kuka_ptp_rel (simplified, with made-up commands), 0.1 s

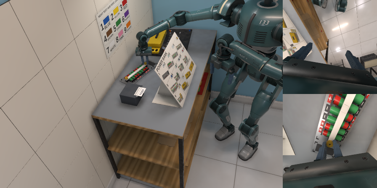R joints 65 57 -68 53 79 -83 125, 511 -531 48, 0 0 -100, 75 -66 0, 20. L joints 87 26 -75 106 91 -104 79, 411 67 223, 0 0 -100, 0 100 0, 110. Torso joints 414. Base. Camera 1204 698 1044, -33 -66 -68, -83 55 -13

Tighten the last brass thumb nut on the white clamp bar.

R: PTP_REL {A1 -0.52, A2 -0.05, A3 0.95, A4 -0.01, A5 -0.41, A6 -0.20, A7 11.51}
R: GRIP(14.4)
